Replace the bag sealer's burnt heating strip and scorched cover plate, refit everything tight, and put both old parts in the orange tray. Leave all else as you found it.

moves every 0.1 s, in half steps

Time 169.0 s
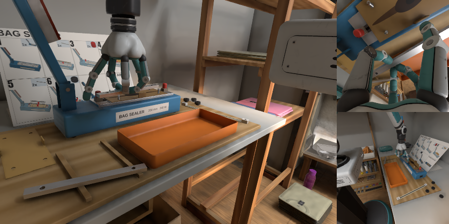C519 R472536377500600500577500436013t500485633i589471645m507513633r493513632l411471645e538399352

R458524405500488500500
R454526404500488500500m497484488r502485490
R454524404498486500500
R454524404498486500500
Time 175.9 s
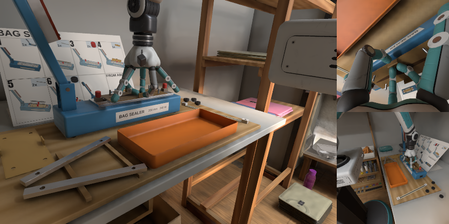C519 R482544405500600500434500575019t500482632i613463629m510514632r489514633l387463629e539404367

hold
hold
Rt500502500m499499500r501499500
Rt500505500m497496500r503496500
hold
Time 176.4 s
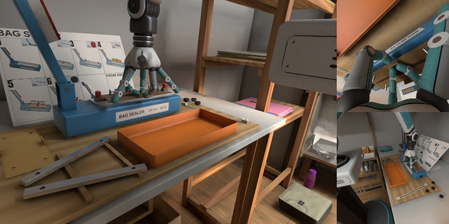C519 R482544404500600500434500575014t500485633i613463629m509512633r491512633l387463629e538405367

Rt500505500m497496500r503496500
Rt500505500m497496500r503496500
Rt500505500m497496500r503496500
R502498500t500505500m497496500r504496500
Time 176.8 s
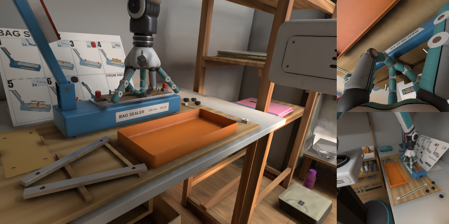C519 R482544404500600500434500575004t500491633i613463629m507508633r493508634l387463629e538405367

Rt500505500m496495500r504495500
Rt500502498m498498497r503498497l501500500
Rt500507494i497501503m495494493r505494493l504501503
Rt500511488i494502505m492491488r508491488l506502505
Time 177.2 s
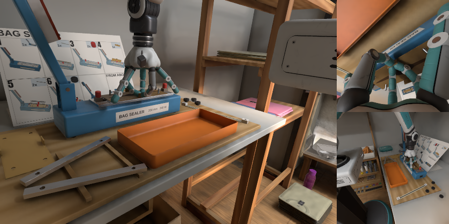C519 R482544404500600500434500575002t500492632i612464630m507507634r493507634l389464631e538405367

Rt500512488m491490488r509490488l506502505
Rt500512489i494502505m491489489r509489489l506502505
Rt500512490i494502505m492489490l506502505
Ri494502505l506502504
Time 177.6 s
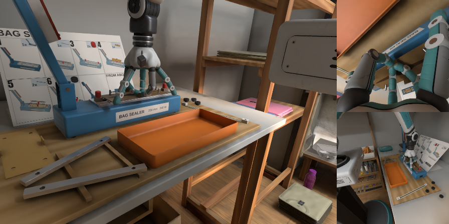C519 R482544404500600500434500575001t500492632i604466637m505507633r494507633l396466636e538405367

Ri494502504m493489490l506502504
Ri494502504l506502504
Rl507502504
Ri495502503l507502504
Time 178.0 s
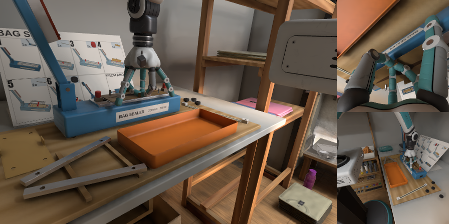C519 R482544404500600500434500575002t500492632i598468641m505507633r494507633l404469641e538405367

Rl507502504
hold
R504500501i496501502m493489491r509489488l504501502
hold
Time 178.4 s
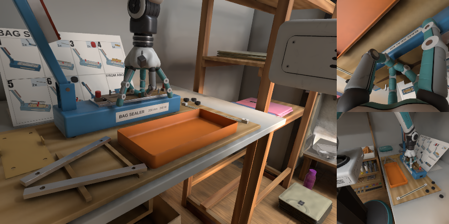C519 R482544405500600500434500575002t500492632i594470643m505507633r494507633l410470644e538405367

hold
Ri497501501r508489489
R502496500
R502490500
R502484500
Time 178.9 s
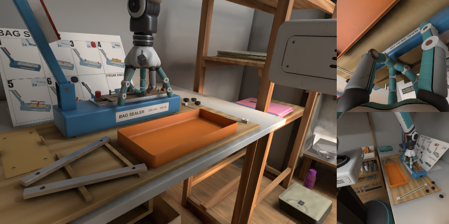C519 R482543405500600500434500575001t500492632i590471645m505507633r494507633l410471645e539404367

R502478500
R500476502
R502476501i499500500m492489489
R504468499
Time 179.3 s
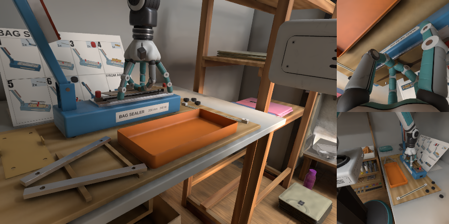C519 R482538405500600500434500575001t500493632i589471645m505507633r494507634l410471645e540402366

R504450499
R510440491
R524446480
R541468465
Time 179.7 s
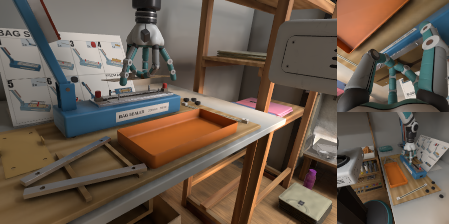C519 R485528402500600500434500575001t500493632i589471645m505507633r494507633l410471645e546396362

R554494452
R567516438
R574530431
R579538427
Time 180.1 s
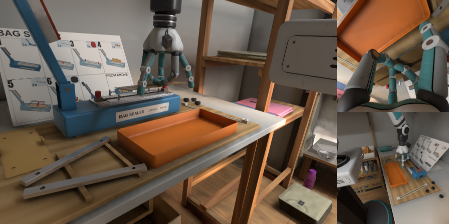C519 R499532389500600500434500575001t500493632i589471645m505507633r494507633l410471645e553390356

R579540429
R573544435
R562550444
R547558458
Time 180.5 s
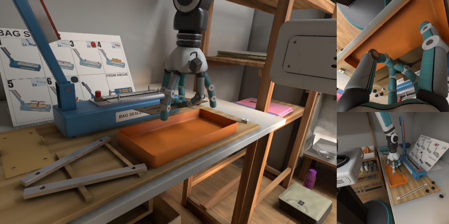C519 R513543376500600500434500575001t500493632i589471645m505507633r494507633l410471645e554389353

R531560474
R517556486500498500500
R509546494
R504532499
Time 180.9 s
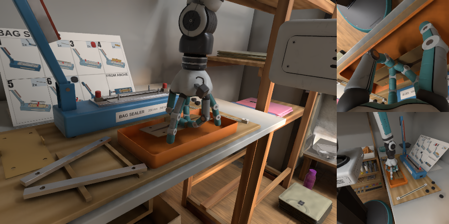C519 R516554373500600500433500575001t500493632i589471645m505507633r494507634l410471645e546394357

R502518501
R500512502
R499514504
R497516505
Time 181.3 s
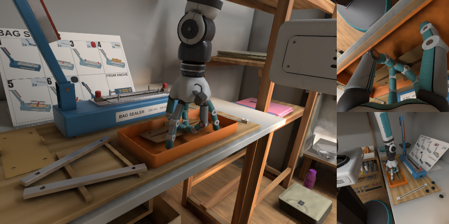C519 R515558374500600500433500575001t500493632i589471645m505507633r494507633l410471645e543398359

R497514505
R499508504t500506495m496494495r505494495
Rt500501500m500499500r500499500
Rt500499500m500501500r500501500
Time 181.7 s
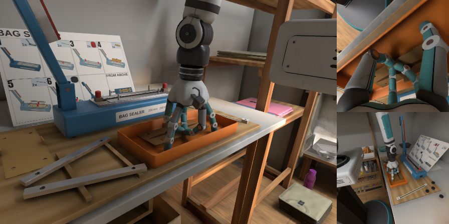C519 R515560375500600500433500575002t500492633i589471645m506508634r493508634l411470645e541399360

Rm500501500r500501500
Rt500499499m500501499r500501499
Rt500499499i501500500m500501499r500501499l498500499
Rt500495499i504499498m502504499r498504499l495499498
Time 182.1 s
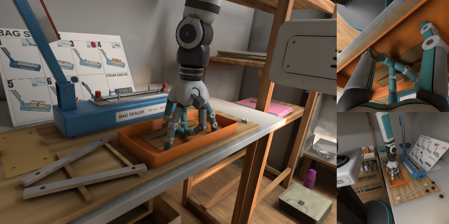C519 R515560375500600500433500575006t500490632i590471644m507509633r492509634l410470644e541399360

Rt500494500i511497494m502504499l485495491
Ri518494489l485495490
Ri514495491l487496491
Ri511497492l490497492
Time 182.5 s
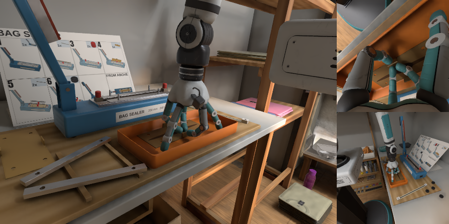C519 R515560375500600500433500575015t500485632i606465635m509513632r491512633l394465635e541399360

Ri508498494r500500499l492498494
hold
R502494500t500496500m502503500r498503499l497499497
R502484500t500493500i501499499m504505500r496506500
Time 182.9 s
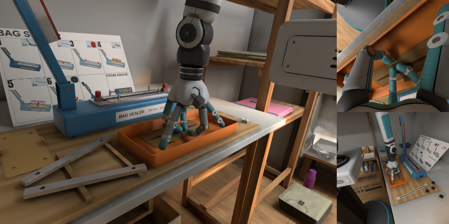C519 R515559375500600500433500575018t500483632i612464630m510514632r490513632l388464630e541399360

R501470504500494500500
R499452515500482500500
R494442534500466500500l499500500
R486442559500446500500
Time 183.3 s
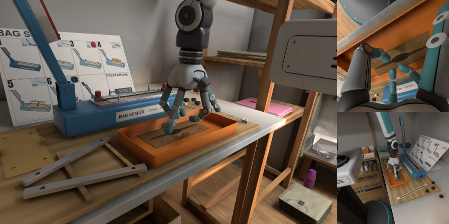C519 R513549380500600500421500561028t500478632i613463629m513517633r487518633l387463628e548394358

R479450583500432500500
R475458601500422500500
R474462611500418500500
R472464614502416500500
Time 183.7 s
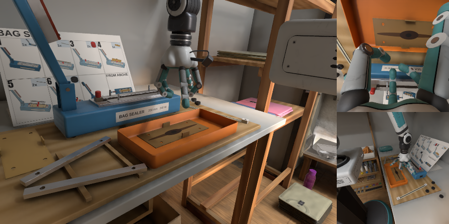C519 R507540402500600499400500508028t500478632i613463629m513518633r487518633l387464629e552393363

R472464614502416500500
R474464611502416500500
R474466605500422502500
R479474590500432502500
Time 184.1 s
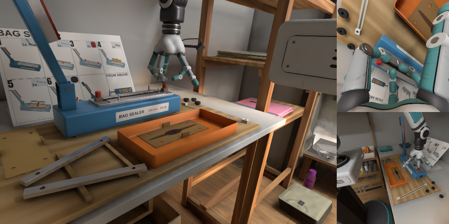C519 R501533425500600499413499451028t500478632i613463629m513518633r487518633l387464629e552398372

R486484567502450500500
R492490541502468500500
R497494521502484501500
hold
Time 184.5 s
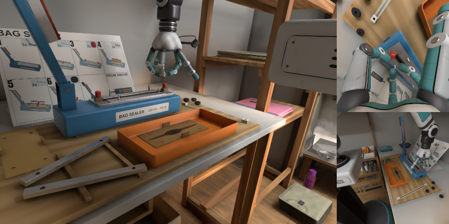C519 R499532433500600500425500434028t500478632i613463629m513518633r487518633l387464629e551401376

hold
R501500498500500500500
hold
R502498500
hold
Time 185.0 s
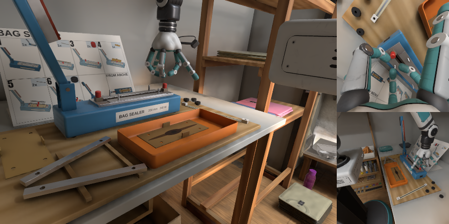C519 R499532433500600500425500434028t500478632i613463629m513518633r487518633l387464629e551402376

hold
hold
R504508499
R504520499
R504534499
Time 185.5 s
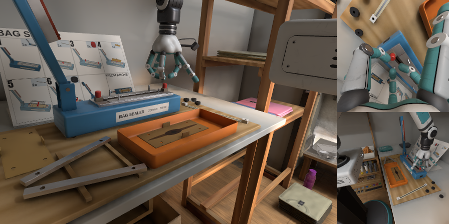C519 R499535433500600500425500434028t500478632i613463629m513518633r487518633l387464629e550402377

R502540501
R504534499
R502522500
R504510499
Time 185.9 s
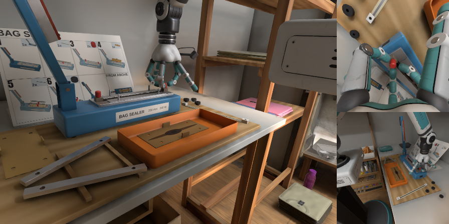C519 R499542433500600500425500434028t500478632i613463629m513518633r487518633l387464629e548406379

hold
hold
R502498500t500501501m499499500r501499500
Rt500505501m497496500r503496500
hold
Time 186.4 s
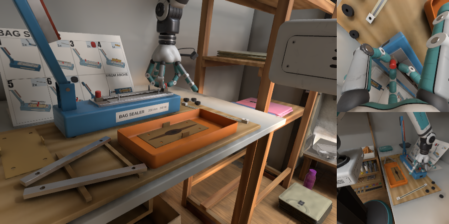C519 R499542433500600500425500434026t500479633i613463629m512517633r488517633l387464629e547406380

Rt500505500m497496500r503496500
Rt500505500m497496500r503496500
Rt500505500m497496500r503496500
Rt500505500m497496500r503496500
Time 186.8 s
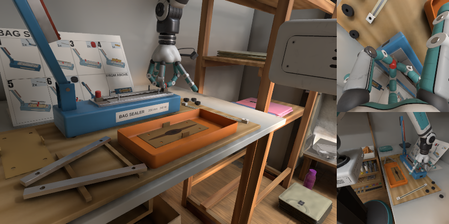C519 R499542433500600500425500434014t500485633i613463629m509512633r491512633l387464629e547406380

Rt500500499m500500499r503496499
Rt500507494i499501501m496495495r503495495l501500501
Rt500513489i496502503m493490490r507491490l504501504
Rt500514489i493503506m492489490r507491490l507502506
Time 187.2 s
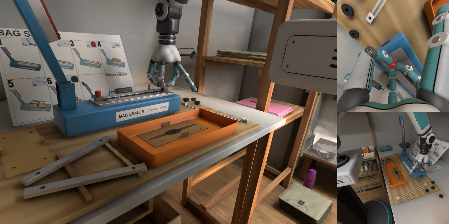C519 R499542433500600500425500434011t500487632i610464632m508511632r492511632l389464631e547406380

Rt500512491m494491493r506492493l507502506
Ri494502505r506492493l506502505
Ri494502505l506502505
Ri494502504m494491492l506502505
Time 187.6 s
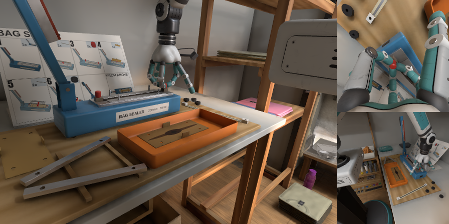C519 R499542433500600500425500434011t500487632i603467638m508511632r492511632l396466637e547406380

Ri494502504l505502504
Ri493502504l503501502
Ri493502504
R501494498i493502504
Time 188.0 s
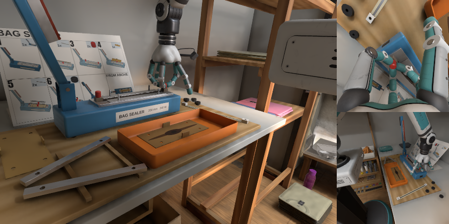C519 R499542433500600500425500434011t500487632i595469642m508511632r492511632l402468642e547406380

hold
Rt500512490i496501502m494490492r506491492
Rt500514488m493489490r507490490
Rt500515487i498501501m492488489r508489489
R504494499t500516486i498501501m492487489r509488489
R506492501
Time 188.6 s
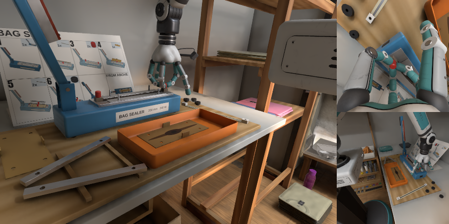C519 R499542433500600500425500434010t500487633i590471645m508511632r492511632l403469642e547406380

R507486502m492487488
R509478504
R507474502t500514488m492488489r508489489
R507476502t500515487m492487488r508488488
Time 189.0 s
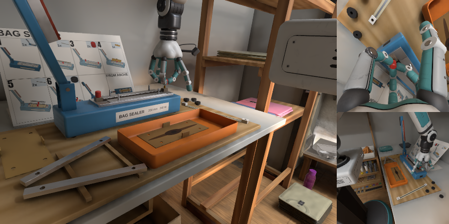C519 R500538433500600500425500434010t500487633i589471645m508511632r493511632l403469642e549404379

R502480501t500512490i499500500m494490491r506491491
Rt500511491m494490492r506491492
hold
hold
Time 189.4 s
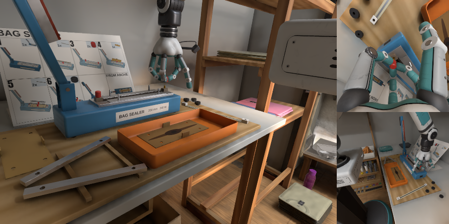C519 R500536433500600500425500434011t500487633i588471645m508511632r492511632l403469642e550403378

hold
hold
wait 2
R492498494
R480498486t500510492i501500500m495491493r505492493
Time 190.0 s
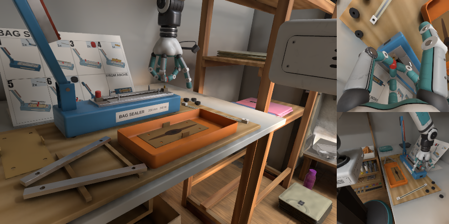C519 R499536433500600500425500434010t500487632i588471645m508511632r492511632l403469642e549403378

R459494475r505493493
R442492465t500509493r505493494
R426492456m495492494
R418496452
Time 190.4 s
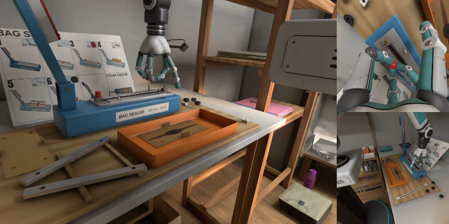C519 R487535426500600500425500434011t500487633i589471645m508511632r492511632l403469642e544405374

R428510456r504493494
R444524464
R464534478m495492493r505493494
R481534488m495492494
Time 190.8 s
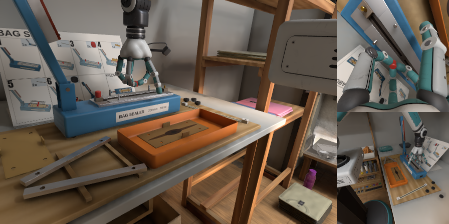C519 R474540418500600500425500434011t500487633i589471645m508511632r492511632l403469642e536410372

R495528495
R502516500t500507495m497494495r503495496l498499499
R504506499t500502499m499498499r501498499l499500500
Rt500499500m500501500r499500500
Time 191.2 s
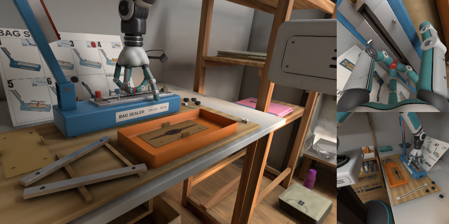C519 R473544418500600500425500434011t500487633i589471645m508511633r492511632l402468642e534413373

R502498500r500501500l501500501
Rt500499499m500501499r500501499
Rm501501499r500501499
Rt500497500i502499499m502502500r498502500l498500499
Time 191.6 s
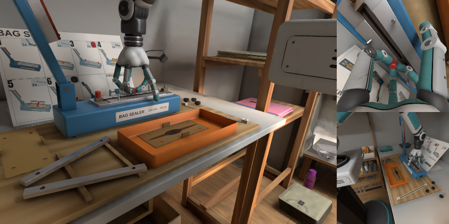C519 R473544417500600500425500434015t500485633i589471645m509513632r491513632l404469642e534413373

Rt500493500i509497495m505505500r495506500l493498495
Rt500493500i513496492m504505500l489497492
Ri517494488r497504500l492497494
Rt500499500i514495490
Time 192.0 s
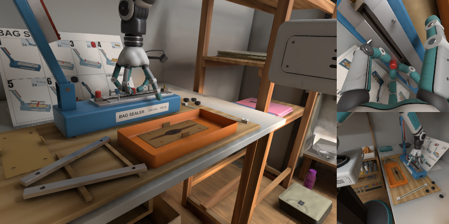C519 R473544417500600500425500434028t500478633i601468639m513517632r487518632l396466637e534413373

Ri511496492l493497493
Rl493498494
Ri503499497l494498494
R504488499l496499496
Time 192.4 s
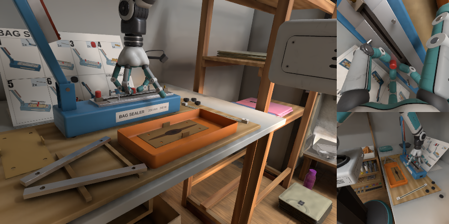C519 R473544418500600500425500434028t500478633i612464630m513518632r487518632l390464632e534413373

R502476500i501500499l496499497
R499460494
R490448484i502499498
R475446465i504499496
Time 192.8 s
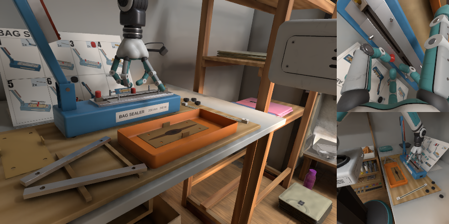C519 R472537416500600500425500434028t500478633i610464632m513518632r487518632l388464630e536409370

R459456448
R444472429
R435488417
R439498420
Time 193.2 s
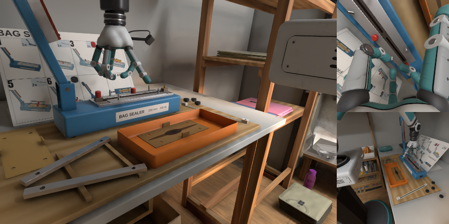C519 R460531402500600500425500434028t500478633i610464632m513518632r487518632l387463629e533408363

R451500436
R469500458
R482502476
hold
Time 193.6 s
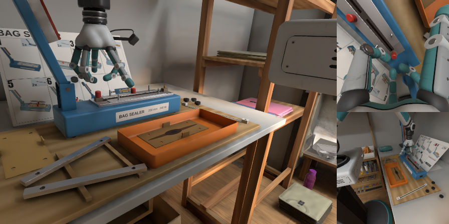C519 R452531392500600500425500434028t500478633i610464632m513518632r487518632l387463629e529410358

hold
hold
hold
hold
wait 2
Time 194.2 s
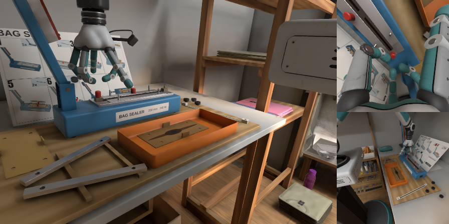C519 R452532391500600500425500434028t500478633i610464632m513518632r487518632l387463629e529410358

R504508499
R503520497
R503534497
R502540500
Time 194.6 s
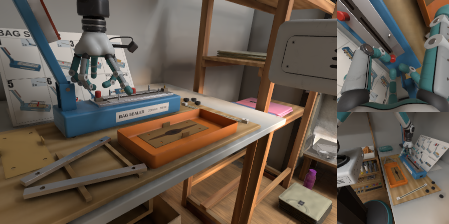C519 R452537391500600500425500434028t500478633i610464631m513518632r487518632l387463629e527412359

R502534500
R502522500
R504510499
hold
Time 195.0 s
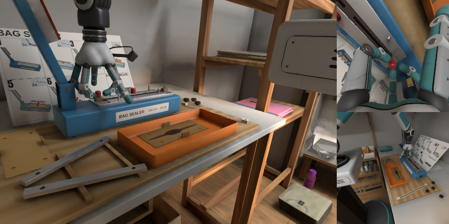C519 R452542391500600500425500434028t500478633i610464631m513518632r487518632l387463629e525415360

hold
Rt500502500i502499498m499499500r501499500
Rt500505500m497496500r503496500
Rt500505500
Rt500505500m497496500r503496500
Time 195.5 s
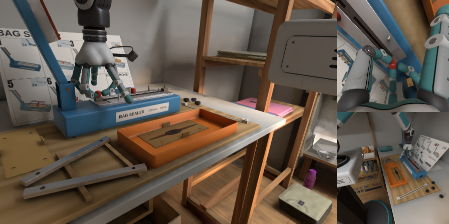C519 R452542391500600500425500434020t500483633i611464631m511515632r489515632l387463629e525415360

Rt500505500i502499498m497496500r503496500
Rt500505500m497496500r503496500
Rt500500499m497496500r503496500
Rt500499499m497496500r500499500
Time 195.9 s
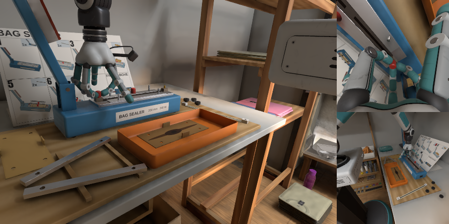C519 R452542391500600500425500434013t500485633i612463630m508512633r492512633l387463629e525415360

Rt500505497m498498498r502497498l501500501
Rt500512492i498501502m495494493r505493493l505501504
Rt500517487i495502505m493490489r508489489l506502505
Rt500513491i492503507m494492492r506491492l506502505
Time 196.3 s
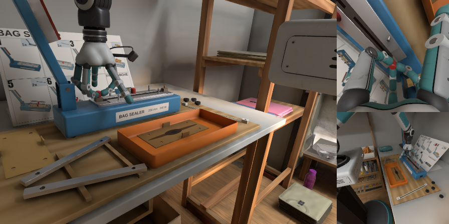C519 R452542391500600500425500434011t500487632i609464633m508511632r492511632l391465632e525415360

Ri493503506r506491492l506502505
Ri494502505l506502505
Ri495502504l506502504
Rt500513490i496501503m494491492r507490491l506502504
